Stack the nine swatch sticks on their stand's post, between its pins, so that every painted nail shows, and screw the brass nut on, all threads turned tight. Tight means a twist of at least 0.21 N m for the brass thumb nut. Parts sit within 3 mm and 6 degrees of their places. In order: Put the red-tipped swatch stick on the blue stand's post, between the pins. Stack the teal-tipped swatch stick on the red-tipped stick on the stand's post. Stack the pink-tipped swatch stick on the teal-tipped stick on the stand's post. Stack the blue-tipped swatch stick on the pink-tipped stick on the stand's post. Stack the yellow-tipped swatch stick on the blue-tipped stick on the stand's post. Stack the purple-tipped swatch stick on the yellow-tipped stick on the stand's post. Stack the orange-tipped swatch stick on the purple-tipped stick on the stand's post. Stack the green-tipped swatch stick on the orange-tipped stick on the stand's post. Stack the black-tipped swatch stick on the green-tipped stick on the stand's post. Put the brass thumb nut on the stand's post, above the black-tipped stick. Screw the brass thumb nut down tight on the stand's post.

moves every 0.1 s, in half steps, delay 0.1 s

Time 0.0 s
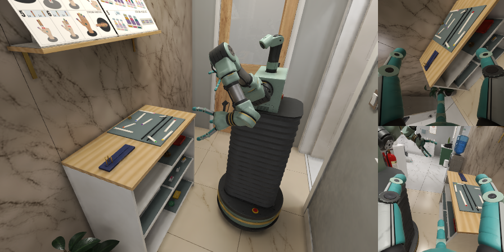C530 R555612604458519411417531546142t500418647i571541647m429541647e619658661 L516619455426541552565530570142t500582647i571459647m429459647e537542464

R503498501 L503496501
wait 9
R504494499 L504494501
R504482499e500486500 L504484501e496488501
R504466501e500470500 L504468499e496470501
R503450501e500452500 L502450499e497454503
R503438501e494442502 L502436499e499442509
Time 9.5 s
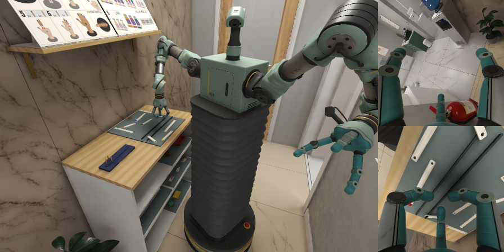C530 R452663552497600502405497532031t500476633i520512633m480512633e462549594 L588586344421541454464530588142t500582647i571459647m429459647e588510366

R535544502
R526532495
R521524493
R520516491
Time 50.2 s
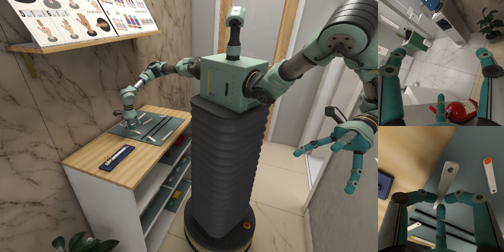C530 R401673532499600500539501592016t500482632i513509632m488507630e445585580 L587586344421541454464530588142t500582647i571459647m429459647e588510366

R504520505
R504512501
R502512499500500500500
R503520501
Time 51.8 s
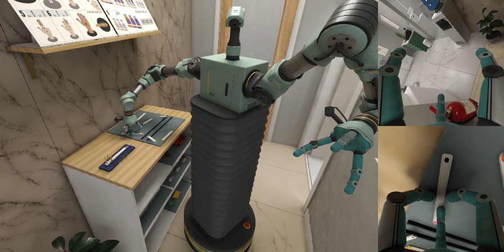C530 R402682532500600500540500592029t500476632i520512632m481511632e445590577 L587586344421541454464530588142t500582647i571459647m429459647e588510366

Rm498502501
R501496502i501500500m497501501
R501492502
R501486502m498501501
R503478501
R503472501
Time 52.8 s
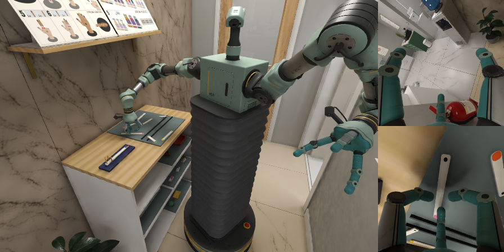C530 R402677532500600500540500592031t500476632i520512633m480512633e445587579 L587586344421541454464530588142t500582647i571459647m429459647e588510366

hold
hold
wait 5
R503494501500494500500
R503492501500486500500
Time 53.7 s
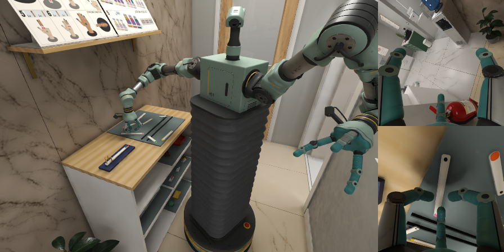C530 R402676532500600500540500592031t500476632i520512633m480512632e445587579 L587586344421541454464530588142t500582647i571459647m429459647e588510366

R501488502500468500500
R501490504501454502500
R500492506501448502500
R500498506501454502500
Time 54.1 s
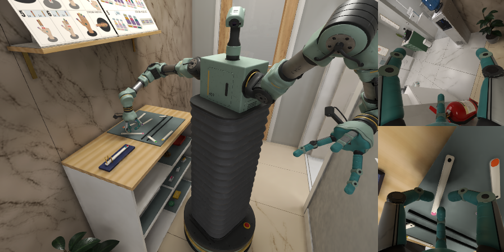C530 R402675532500600500521500598031t500476632i520512633m480512632e445586579 L587586344421541454464530588142t500582647i571459647m429459647e588510366

R501502504500468500500
R503506501
R502506499
R503506501
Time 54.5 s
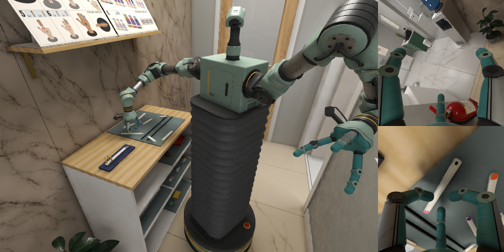C530 R401676533500600500503500600031t500476632i520512633m480512632e445586579 L587586344421541454464530588142t500582647i571459647m429459647e588510366

hold
hold
hold
R500508500
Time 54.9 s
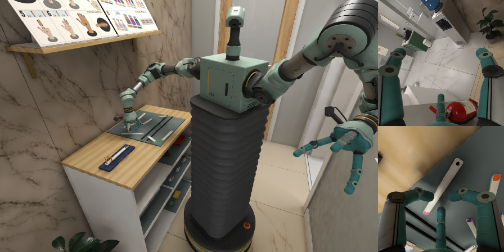C530 R402677533500600500503500600031t500476632i520512633m480512632e445586579 L587586344421541454464530588142t500582647i571459647m429459647e588510366

R499518503501498502500
R499528503
R501528502
R502522499
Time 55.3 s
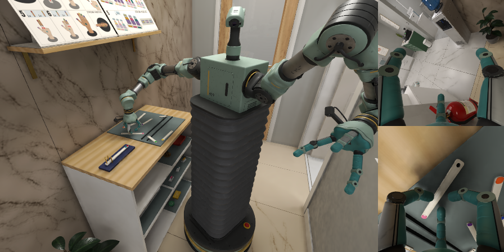C530 R401681533499600500502500600031t500476632i520512633m480512632e445589578 L587586344421541454464530588142t500582647i571459647m429459647e588510366

R502514499
hold
hold
R503500501t500504500i496498500m503498500
Rt500505500m504497500
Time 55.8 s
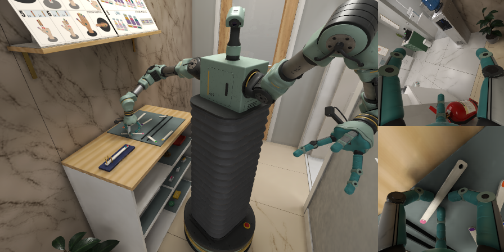C530 R401683533499600500503500600031t500477632i520512633m480512632e445590577 L588586344421541454464530588142t500582647i571459647m429459647e588510366

Ri496498500
Rt500504500i496498500m504497500
Ri496498500m504498500
Rt500498500i496497500m501499500
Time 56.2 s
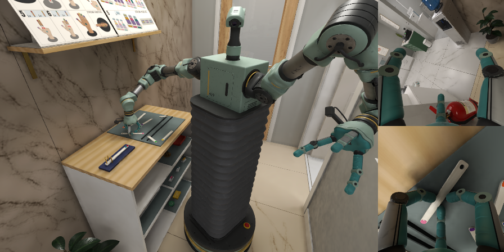C530 R401683533499600500503500600021t500481633i515510633m484510633e445590577 L588586344421541454464530588142t500582647i571459647m429459647e588510366

Ri496497500m499500500
Ri495497500
Ri496497500
Ri496497500
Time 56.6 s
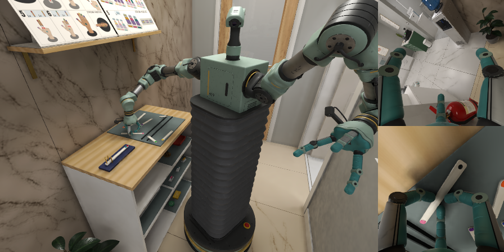C530 R401683533499600500503500600020t500479632i512508633m483509632e445590577 L587586344421541454464530588142t500582647i571459647m429459647e588510366

Ri495497499
Rt500503499i498498498m502499499
Rt500505498i497497497m505498498
Rm504498498
hold
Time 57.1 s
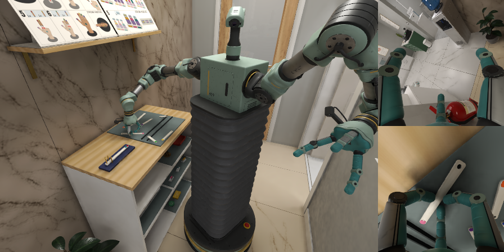C530 R401683533499600500503500600017t500480632i510508632m486508631e445590577 L587586344421541454464530588142t500582647i571459647m429459647e588510366

R503494501t500503499
R503488501i498496498
R503476501
R501468502
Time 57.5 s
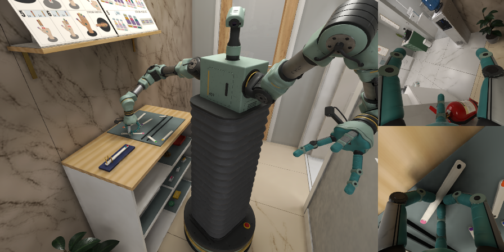C530 R401681533499600500502500600016t500480632i510508632m487508631e445589578 L587586344421541454464530588142t500582647i571459647m429459647e588510366

R501462502
R502464499
R502472499
R502482499
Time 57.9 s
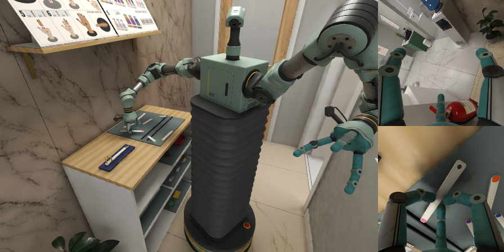C530 R401676533499600500502500600016t500480632i510508632m487508631e445586579 L587586344421541454464530588142t500582647i571459647m429459647e588510366

R503490501
R503494501t500504498i499495498m500499500
hold
hold
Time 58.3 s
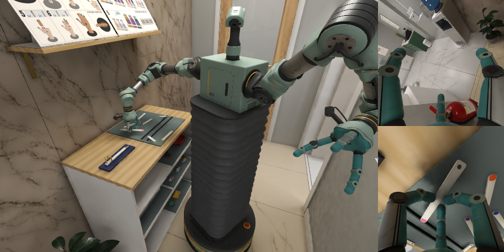C530 R401675533499600500502500600016t500480633i510508632m487508631e445585579 L587586344421541454464530588142t500582647i571459647m429459647e588510366

R502490493500496506500
R500484483501492515500
R500474458503478526500
R496470429503462533500
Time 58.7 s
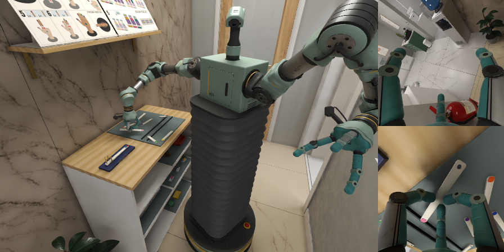C530 R401673531492600501498499600016t500480633i510507632m487508631e446585580 L587586344421541454464530588142t500582647i571459647m429459647e588510366

R491466393504444535500
R487466364505432532500
R482468349508424523500
R480472344510422511500
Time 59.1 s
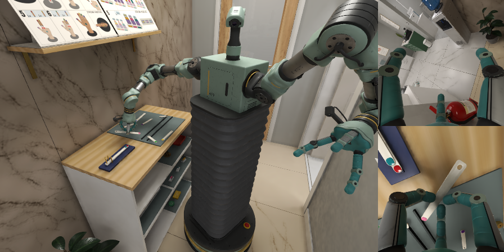C530 R398668510474596497462493592016t500480633i510507632m487508631e441590573 L588586344421541454464530588142t500582647i571459647m429459647e588510366

R479478342512420498500
R479484342512420487500
R478488351514424474500
R479490365515430465500
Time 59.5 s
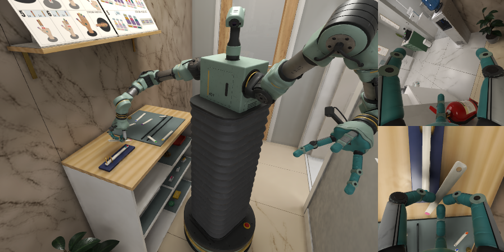C530 R394665482482598494424490564015t500480633i510507632m487507631e431595551 L587586344421541454464530588142t500582647i571459647m429459647e588510366

R484492395514444461500
R490494425512460464500
R494496460508478476500
R498498484505490485500
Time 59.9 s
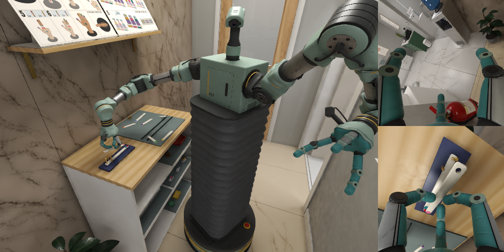C530 R392665467505600500409505541015t500480633i510507632m487507631e426593527 L587587343421541454464530588142t500582647i571459647m429459647e588510366

R502502499
hold
R501502504
hold
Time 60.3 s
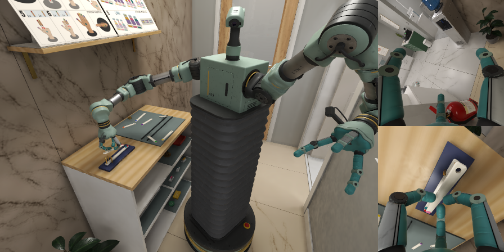C530 R392665467507600501409506540015t500480633i510507632m487507631e426593525 L588586344421541454464530588142t500582647i571459647m429459647e588510366

hold
Rt500504497i500495499m501500499
hold
hold
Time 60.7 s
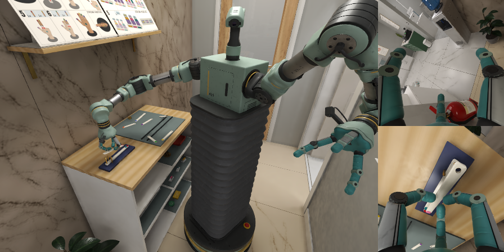C530 R392666467507600501409506540015t500481632i511508633m488507630e426593525 L587587343421541454464530588142t500582647i571459647m429459647e588510366

hold
hold
hold
hold
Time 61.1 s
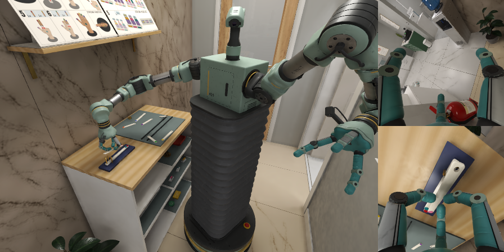C530 R392665467507600501409506540016t500481632i511508633m488507630e426593525 L588586344421541454464530588142t500582647i571459647m429459647e588510366

hold
R501486502
R501476504
R503462508498502505500
R504460516494506513500t500503498i497495497
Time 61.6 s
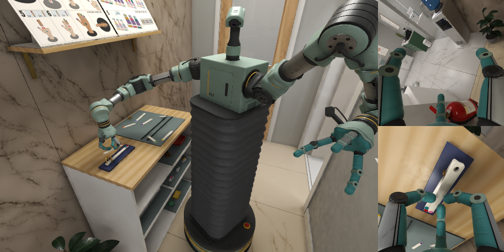C530 R392663467506600500409506540016t500481632i511508633m488507630e425592526 L587587343421541454464530588142t500582647i571459647m429459647e588510366

R508468540490518525500
R514482567487532534500
R521496605484552538500
R525504634483566536500
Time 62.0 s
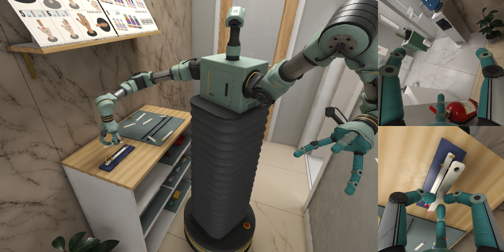C530 R393659476488599494417493555016t500481632i511507633m488507630e428591544 L588587343421541454464530588142t500582647i571459647m429459647e588510366

R526512654484576527500
R525518659487580517500
R524524661489582504500
R521530660491582493500
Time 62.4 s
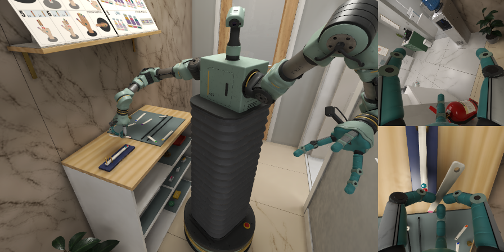C530 R397662503473596496451490587016t500481632i511507633m488507630e438589569 L588586344421541454464530588142t500582647i571459647m429459647e588510366

R519534655493580479500
R517538643494574470500
R513540612496558465500
R508542582496540465500
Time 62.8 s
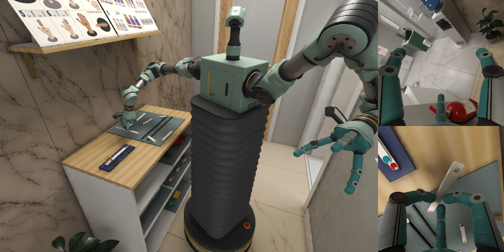C530 R400668525484599501488497599016t500481632i511507633m488507630e445583580 L587586344421541454464530588142t500582647i571459647m429459647e588510366

R505538545497522474500
R504532522498512484500
R505520507
R503512501
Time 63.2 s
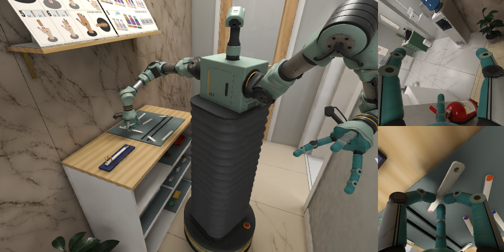C530 R401675534500600500503500600016t500481632i511507633m488507630e445585579 L587586344421541454464530588142t500582647i571459647m429459647e588510366

R502512499
R502520499
R503526501
R503528501t500503499i497495496
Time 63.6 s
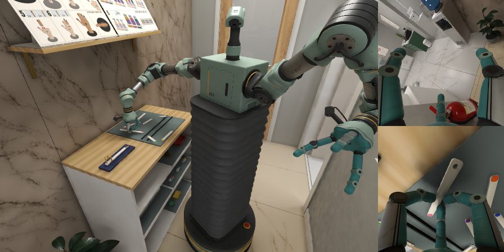C530 R401678533500600501503499600015t500481632i511507633m488507630e445587578 L587586344421541454464530588142t500582647i571459647m429459647e588510366

R503522501
R502514499t500502499i498496497
Rt500501499i500499500
Rt500500499i501501501m499500500
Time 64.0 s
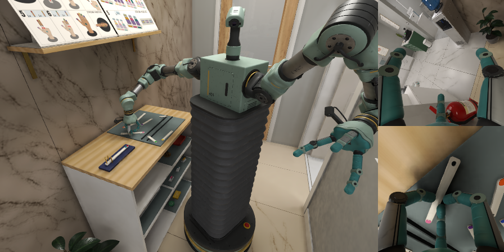C530 R401682533500600501503499600015t500480632i510507632m488507630e444589577 L587586344421541454464530588142t500582647i571459647m429459647e588510366

Rt500498499i503502501m498501500
Rt500496499i504502500m496502500
Rt500495500i509505500m495503501
Rt500498501i508504500m495503502
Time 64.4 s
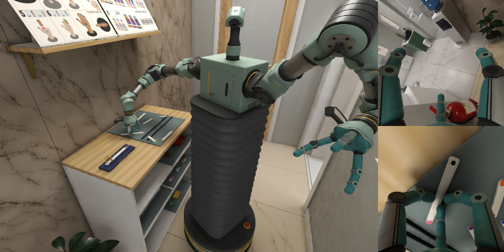C530 R401682533499600501503499600023t500477631i514509633m485509630e444589577 L587586344421541454464530588142t500582647i571459647m429459647e588510366

Rm496503502
Ri503501500
Ri501500500m498501501
Rm498501501
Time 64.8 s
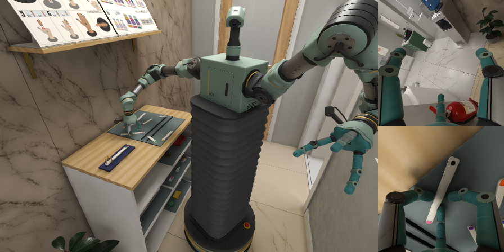C530 R401682533499600501503499600031t500476632i520512633m481511632e444589577 L587586344421541454464530588142t500582647i571459647m429459647e588510366

R501492502m497501502
R501486502
R503478501
R503472501m500500499
R503472501m501500499
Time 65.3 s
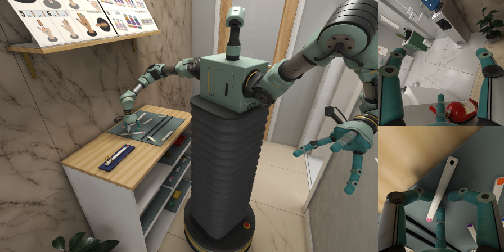C530 R401678533499600501503499600032t500476632i520512633m479512633e445587578 L587586344421541454464530588142t500582647i571459647m429459647e588510366

R503476501
hold
hold
R500496500
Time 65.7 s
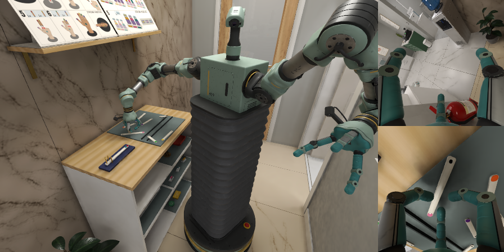C530 R401676534499600501503499600032t500476632i520512633m480512632e445586579 L587586344421541454464530588142t500582647i571459647m429459647e588510366

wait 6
R504498499
hold
hold
hold
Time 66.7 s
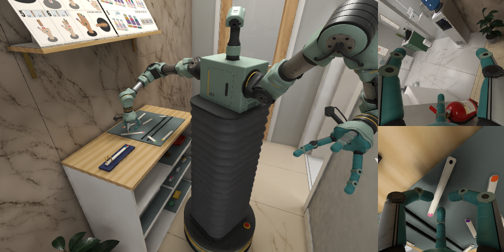C530 R401676533499600501503499600032t500476632i520512633m480512632e445586579 L587586344421541454464530588142t500582647i571459647m429459647e588510366

R503502501498486501500
R503506501498474501500
R503514503498468501500
R503520501498474501500
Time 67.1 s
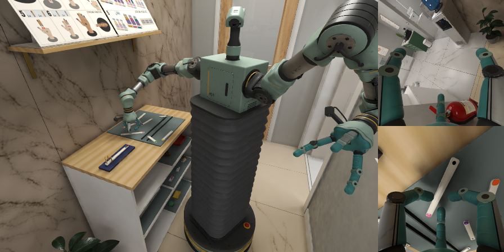C530 R401678533499600500489500599032t500476632i520512633m480512632e445586579 L587586344421541454464530588142t500582647i571459647m429459647e588510366

R503524501498484501500
R502522499
R503518501
R500510500501498502500
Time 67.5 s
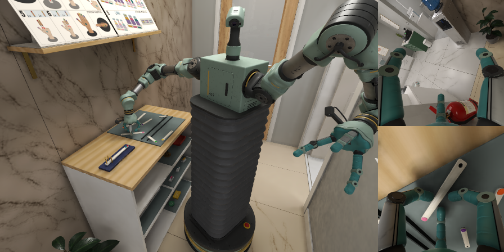C530 R401682533499600499484501599032t500476632i520512633m480512632e445588578 L587586344421541454464530588142t500582647i571459647m429459647e588510366

R503504501
hold
R503500501500500500500
Rt500504500i496498500m503498500
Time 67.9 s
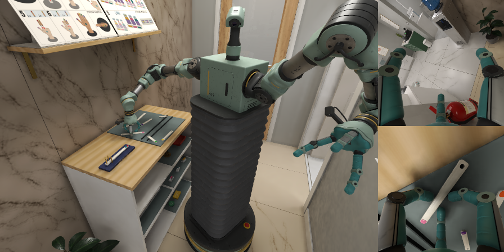C530 R401683533499600499484500599031t500476632i520512633m480512632e445589578 L587586344421541454464530588142t500582647i571459647m429459647e588510366

Rt500505500i496497500m504497500
Ri496497500
Rt500504500i496497500m504498500
Rt500503500i496497500m504498500
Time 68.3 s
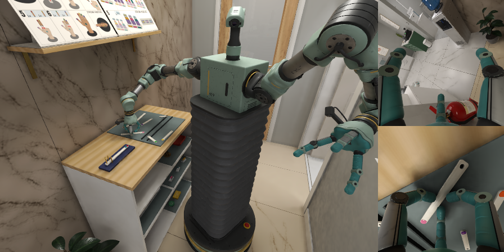C530 R401683533499600499484500599022t500481633i517510633m483510632e445589578 L587586344421541454464530588142t500582647i571459647m429459647e588510366

Rt500498500i496497500
Ri495497500m499500500
Ri495497499
Rt500501500i499499499m500499500
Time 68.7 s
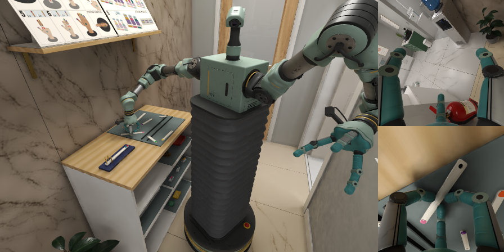C530 R401683533498600499484500599020t500479633i513508633m484509632e445589578 L587586344421541454464530588142t500582647i571459647m429459647e588510366

Rt500504498i497498497m504497498
R504498499m505497497
R502494499m504498498
R502488499t500503499
R501476502i499497499m501498500
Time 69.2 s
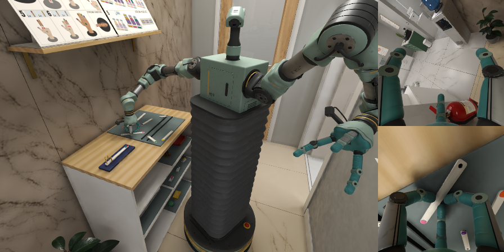C530 R401682533499600499484500599016t500480632i512508631m488508631e445589578 L587586344421541454464530588142t500582647i571459647m429459647e588510366

R501466502
R501462502i498498499m501498499
R502464499
R503472501
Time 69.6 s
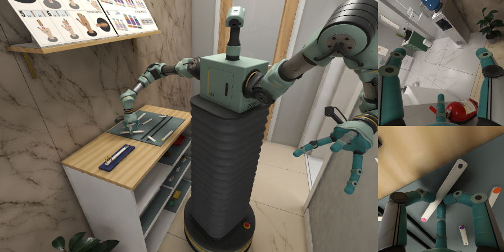C530 R401677533499600499484500599015t500480633i511508631m489508631e445586579 L587586344421541454464530588142t500582647i571459647m429459647e588510366

R503482501
R503490501
hold
hold
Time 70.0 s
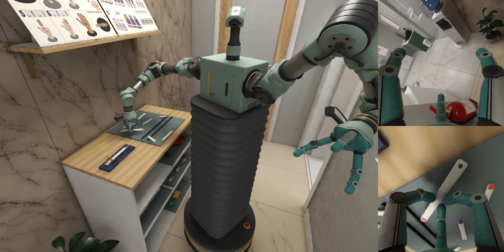C530 R401675533499600499484500599015t500480633i510508631m489508631e445585580 L587586344421541454464530588142t500582647i571459647m429459647e588510366

hold
R502490493500498506500
R500482483501494515500
R499474456503482526500
R496470429503468533500
